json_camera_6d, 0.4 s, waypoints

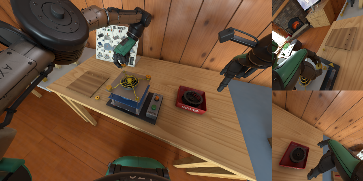R 350 -41 366, 1 66 75, 63 -59 51, 96, tips 15 -12 123, 23 106 124, 6 106 126, -10 40 66, -22 39 60. L -70 -146 499, 2 64 76, 86 -40 32, 19, tips 14 -31 124, 24 -64 125, 6 -65 126, -10 -43 56, -22 -41 51. Base. Head 4 41. Camera 480, -1 -66 -75
{"right": {"position": [0.350, -0.041, 0.366], "rotation": [-0.780, -0.465, 0.419, 0.626, -0.591, 0.509], "gripper": 0.096, "thumb": [0.015, -0.012, 0.123], "index": [0.023, 0.106, 0.124], "middle": [0.006, 0.106, 0.126], "ring": [-0.010, 0.040, 0.066], "little": [-0.022, 0.039, 0.060]}, "left": {"position": [-0.070, -0.146, 0.499], "rotation": [-0.516, -0.649, 0.559, 0.856, -0.403, 0.322], "gripper": 0.019, "thumb": [0.014, -0.031, 0.124], "index": [0.024, -0.064, 0.125], "middle": [0.006, -0.065, 0.126], "ring": [-0.010, -0.043, 0.056], "little": [-0.022, -0.041, 0.051]}, "base": [0.000, 0.000, 0.000], "head": [0.070, 0.717]}

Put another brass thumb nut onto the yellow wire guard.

{"right": {"position": [0.350, -0.041, 0.366], "rotation": [-0.780, -0.465, 0.419, 0.626, -0.591, 0.509], "gripper": 0.096, "thumb": [0.015, -0.012, 0.123], "index": [0.023, 0.106, 0.124], "middle": [0.006, 0.107, 0.125], "ring": [-0.010, 0.040, 0.066], "little": [-0.021, 0.039, 0.060]}, "left": {"position": [-0.071, -0.138, 0.511], "rotation": [-0.515, -0.649, 0.559, 0.857, -0.403, 0.322], "gripper": 0.004, "thumb": [0.014, -0.042, 0.121], "index": [0.023, -0.059, 0.124], "middle": [0.006, -0.058, 0.123], "ring": [-0.010, -0.043, 0.055], "little": [-0.021, -0.041, 0.051]}, "base": [0.000, 0.000, 0.000], "head": [0.070, 0.716]}
